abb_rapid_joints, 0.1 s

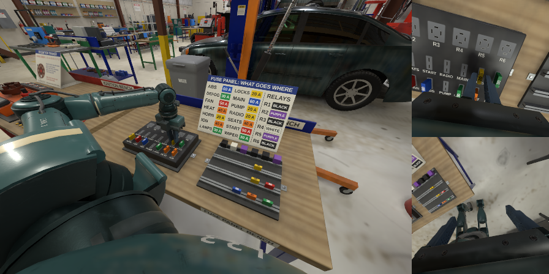R joints 153 35 -120 86 -42 105 -136, 393 -200 440, 0 0 -100, 0 -100 0, 110. L joints 118 95 -123 109 86 -86 33, 340 486 78, 0 1 -100, 31 -95 -1, 18. Torso joints 349. Base. Head 43 40. Camera 91 58 486, 56 52 -64, 68 -73 0
T_ROB_R: MoveAbsJ [153.0,34.5,-119.9,86.2,-41.9,105.1,-135.6], vmax, fine, tool0;
T_ROB_R: g_MoveTo 110.0;
T_ROB_L: MoveAbsJ [118.4,95.1,-123.4,108.7,85.6,-86.2,32.7], vmax, fine, tool0;
T_ROB_L: g_MoveTo 17.8;
Set_torso [348.5];
Set_base [0.0,0.0,0.0];
Set_head [43.0,40.0];

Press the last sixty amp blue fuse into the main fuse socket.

T_ROB_L: MoveAbsJ [119.2,95.1,-121.4,109.2,86.4,-88.9,30.6], vmax, fine, tool0;
Set_base [-0.2,-0.1,0.0];
Set_head [42.9,39.9];
